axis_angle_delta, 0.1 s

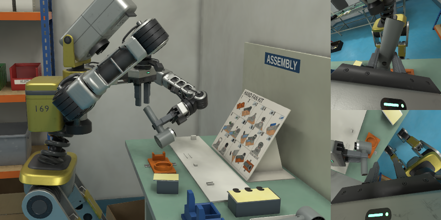R 260 35 286, 0 1 -100, -59 -81 -1, 40. L 315 124 174, -85 -35 -40, -14 87 -48, 35. Base. Camera 238 -1469 604, 7 97 -23, 100 -7 1

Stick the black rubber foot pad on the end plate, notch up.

right position: 0.0 0.0 0.0
left position: 0.1 0.4 -0.4; rotation: -0.16 -0.72 -0.68 12.1; gripper: 2.5
base: 0.0 0.0 0.0
